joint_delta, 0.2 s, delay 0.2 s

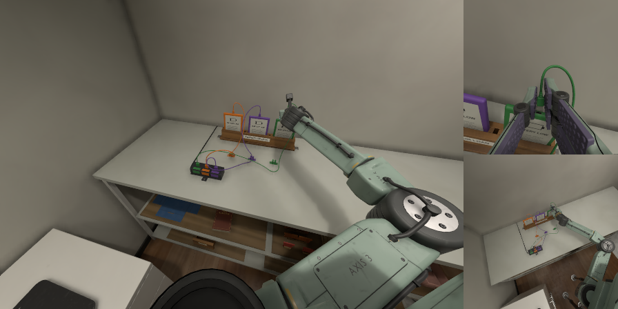R joints 92 99 -89 93 42 -40 -132, 796 -519 205, 77 -53 -34, -47 -84 25, 10. Torso joints 605. Base. Head -20 41. Camera 235 -29 543, 71 -26 -66, -34 -94 0

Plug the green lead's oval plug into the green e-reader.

R502492496499489503504490 B500500500 E500500
